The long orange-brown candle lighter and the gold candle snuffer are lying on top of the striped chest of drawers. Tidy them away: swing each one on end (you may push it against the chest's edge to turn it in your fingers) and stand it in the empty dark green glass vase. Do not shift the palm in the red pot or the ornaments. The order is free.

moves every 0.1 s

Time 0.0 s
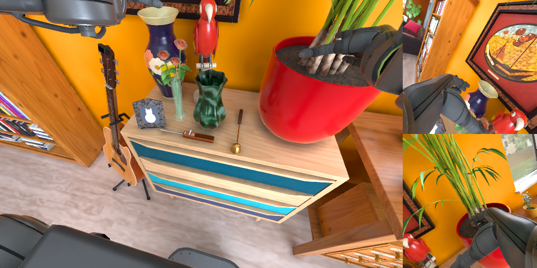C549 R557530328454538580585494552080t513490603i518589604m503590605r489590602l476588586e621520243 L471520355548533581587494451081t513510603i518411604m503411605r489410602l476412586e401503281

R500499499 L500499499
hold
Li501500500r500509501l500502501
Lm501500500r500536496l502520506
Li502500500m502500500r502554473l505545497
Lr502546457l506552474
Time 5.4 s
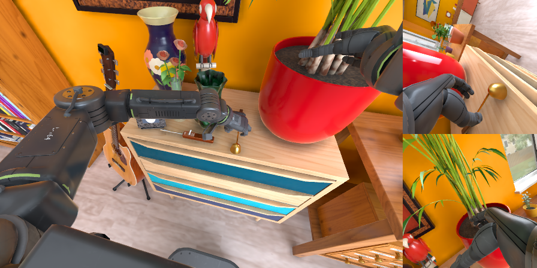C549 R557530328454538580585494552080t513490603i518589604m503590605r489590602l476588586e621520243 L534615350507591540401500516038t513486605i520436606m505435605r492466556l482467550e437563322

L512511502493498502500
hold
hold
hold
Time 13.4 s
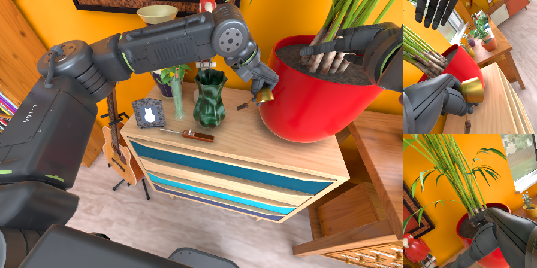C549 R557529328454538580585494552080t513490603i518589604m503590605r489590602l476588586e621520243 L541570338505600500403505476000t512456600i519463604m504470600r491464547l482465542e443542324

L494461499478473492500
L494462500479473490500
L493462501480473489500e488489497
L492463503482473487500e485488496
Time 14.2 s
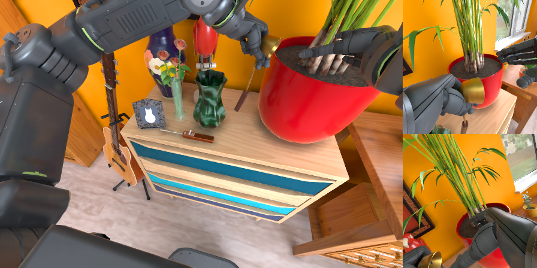C549 R557530328454538580585494552080t513490603i518589604m503590605r489590602l476588586e621520243 L537543341547583470444503417000t512456600i519464603m504471600r491464547l482465542e434535321

L488466514490471482500
L486467518492470483500
L485468523494470484500
L483469532497468487500i492518488
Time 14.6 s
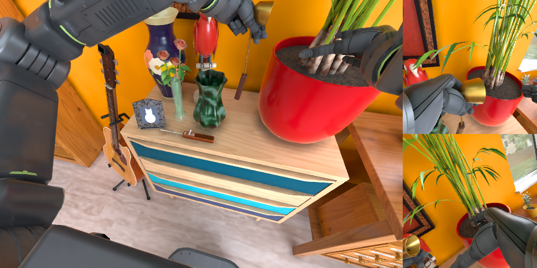C549 R557530328454538580585494552080t513490603i518589604m503590605r489590602l476588586e621520243 L533531348571569484477502403000t512455600i519464603m504471600r491464547l482465542e428532319

L481471541499468490500e499485495
L479475550500470494500e506484497
L479481555500473498500t507471478e510487499
L480489556500479500500i492517489e514492502
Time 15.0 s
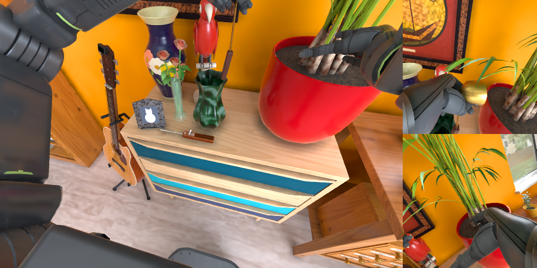C549 R557530328454538580585494552080t513490603i518589604m503590605r489590602l476588586e621520243 L527523366577564509511501401000t512455600i519464603m504471600r491464547l482465542e429527317

L482494553500484500500
L485498542501491500500t507472477
L489500529
L494500515501498501500
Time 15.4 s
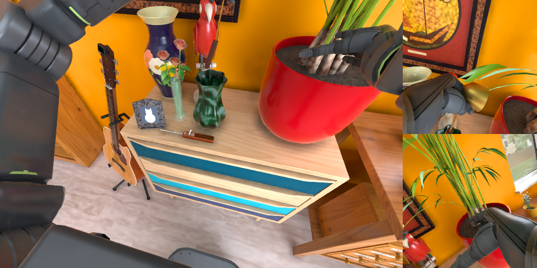C549 R557530328454538580585494552080t513490603i518589604m503590605r489590602l476588586e621520243 L522522381575564517521501402000t513454599i519464603m504471599r491464547l482465542e432527318

L497500506
Lt506473478
hold
hold
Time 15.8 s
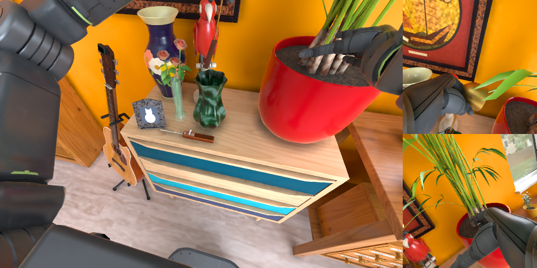C549 R557530328454538580585494552080t513490603i518589604m503590605r489590602l476588586e621520243 L522522382575564518522502403000t513453599i519464603m504472599r491464547l482465542e433527318

L500509499499498500500
L501520498497496500500t506474479m498509493
L501536498495494500500
L501548498494492501500e498515504
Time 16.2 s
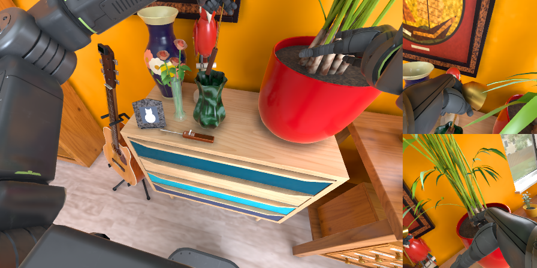C549 R557530328454538580585494552080t513490603i518589604m503590605r489590602l476588586e621520243 L522531382574565520527498404000t513451598i519464603m503474597r491464547l482465542e432529319

L499557498495492500500t506476481e495519504
L497561497496493500500m499506495e492523503
L494563496496495499500t506478484i492516490m499505496e489526502
L493562496496496499500t505482487i493514491m499503497r500500499
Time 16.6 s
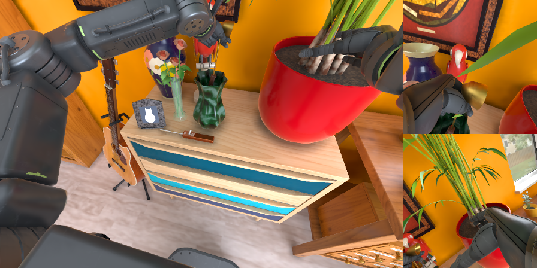C549 R557530328454538580585494552080t513490603i518589604m503590605r489590602l476588586e621520243 L521549381572565522534494406000t513451598i519464603m503474597r491464547l482465542e429537320

L493557495497496498500t504485490i494512493m499502499l500499500
L494550496497496499500t503491495i495509495m500499501r500499499
L495541496498497499500t502495498i496508496m500497502
L496532497498498499500t502493496m500499500
